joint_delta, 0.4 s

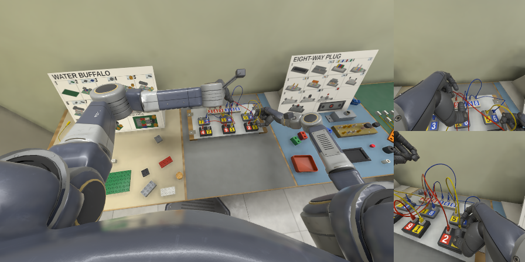R joints 71 51 -86 69 103 -50 -24, 531 -261 66, -6 60 -79, 98 20 7, 0, tips 18 35 107, 19 55 108, 7 45 63, -10 43 56, -22 42 51. L joints 11 72 -89 89 25 -68 124, 563 -98 207, 24 -58 -78, -92 -39 2, 18, tips 17 -24 106, 17 -70 107, 6 -44 75, -10 -40 66, -21 -39 59. Torso joints 589. Base. Camera 100 5 671, 49 5 -87, 9 -100 0

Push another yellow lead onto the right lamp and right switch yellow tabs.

R498507485497508512487499t500509496i501492495m500500500r500500500l500500500 L500501501500501499499500t500500500i500500500m500500500r500500500l500500500 T499 B500500500
